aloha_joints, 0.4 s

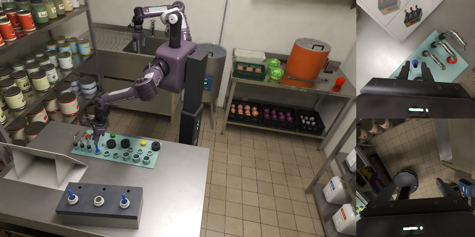R joints -35 144 46 99 -79 41 139, 484 -241 354, 0 0 -100, 0 -100 0, 110. L joints 61 121 -88 118 -51 -14 142, 260 588 118, 19 28 -94, 82 -58 -1, 30. Torso joints 749. Base. Camera -557 1283 1109, 31 -71 -63, -90 -44 6
[1.057, 2.115, -1.527, 2.068, -0.886, -0.240, 2.476, 0.27, -0.605, 2.510, 0.810, 1.722, -1.384, 0.707, 2.431, 1.00, 0.749, 0.000, 0.000, 0.000]

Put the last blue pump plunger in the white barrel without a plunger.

[1.038, 2.075, -1.595, 2.040, -0.803, -0.272, 2.464, 0.27, -0.604, 2.508, 0.809, 1.724, -1.385, 0.706, 2.431, 1.00, 0.749, 0.000, 0.000, 0.000]
